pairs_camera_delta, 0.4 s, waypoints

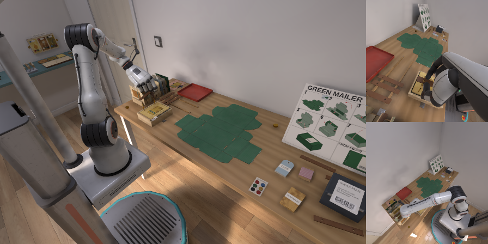R -196 -194 1269, 29 63 72, 70 38 -60, 4, tips 23 48 154, 26 82 158, 9 64 89, -14 61 80, -31 59 72. Base. Camera 749, -10 -79 -60

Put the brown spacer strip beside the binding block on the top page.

position x=+26 y=-82 z=-42 rotation rx=-0.5 ry=-0.3 rz=+0.5 grip=-3 thumb thumb_x=+3 thumb_y=+14 thumb_z=-7 index index_x=+2 index_y=-10 index_z=-5 middle middle_x=+0 middle_y=+0 middle_z=+0 ring ring_x=+0 ring_y=+0 ring_z=+0 little little_x=+1 little_y=+0 little_z=+0 | base forward=+0 left=+0 turn_left=+0.0
